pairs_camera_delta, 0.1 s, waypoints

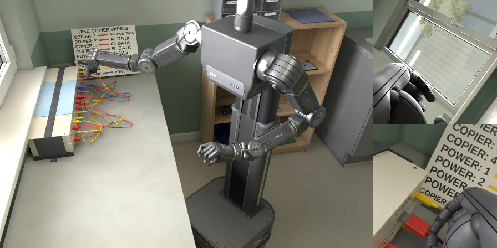R -536 -254 1796, -31 77 55, -19 -62 76, 0, tips 15 30 91, 16 43 92, 6 38 53, -9 36 47, -19 35 43. L 54 131 1212, -80 60 3, 54 70 47, 13, tips 14 -21 90, 14 -57 92, 5 -36 62, -8 -34 56, -18 -33 50. Base. Camera 1783, 1 -79 -62

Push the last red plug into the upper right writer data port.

R: position x=-2 y=+1 z=-1 rotation rx=-0.2 ry=-0.3 rz=+0.4 thumb thumb_x=+1 thumb_y=+9 thumb_z=-4 index index_x=+2 index_y=-9 index_z=-5 ring ring_x=+1 ring_y=-1 ring_z=+1 little little_x=+0 little_y=+0 little_z=+0 | L: position x=+0 y=+0 z=+0 rotation rx=-0.1 ry=-0.1 rz=-0.3 grip=+1 thumb thumb_x=+0 thumb_y=+0 thumb_z=+0 index index_x=+0 index_y=-1 index_z=+0 middle middle_x=+0 middle_y=+0 middle_z=+0 ring ring_x=+0 ring_y=+0 ring_z=-1 little little_x=+0 little_y=+0 little_z=+0 | base forward=+0 left=+0 turn_left=+0.0
